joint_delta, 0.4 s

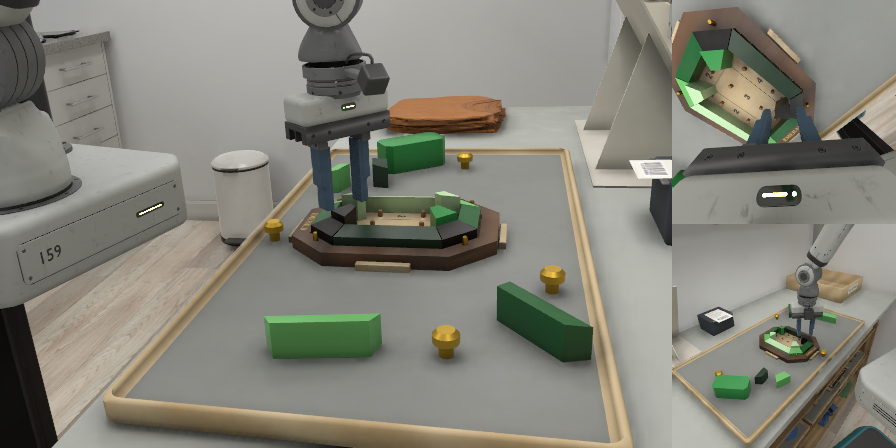R joints -25 23 128 1 29 52, 427 173 80, 0 1 -100, -46 -89 0, 36. Torso joints 506. Camera 832 -497 340, -50 79 -35, 86 51 -7

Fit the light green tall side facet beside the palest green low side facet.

R627494483492523174500
